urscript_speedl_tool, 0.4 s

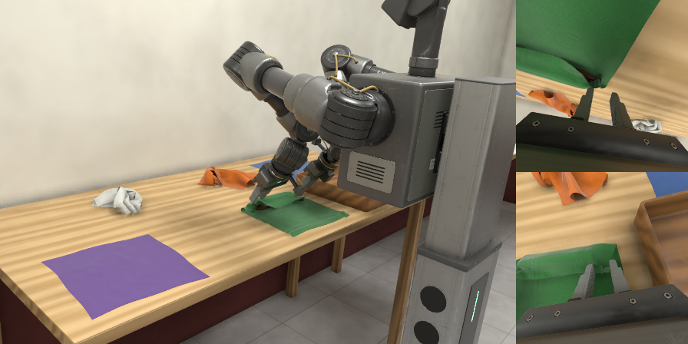R 194 483 1522, -42 79 44, 69 -3 73, 28. L 33 482 1374, -40 80 45, -69 6 -72, 30. Base. Camera 1346, 2 28 96, 100 -7 0

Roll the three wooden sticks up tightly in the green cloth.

speedl(in_tool([0.036, -0.022, -0.022, 0.12, -0.33, -0.58]), a=5) # right
rq_move(175) # right
speedl(in_tool([-0.029, 0.055, -0.028, 0.05, 0.42, -0.56]), a=5) # left
rq_move(162) # left
set_base([0.000, 0.000, 0.000])
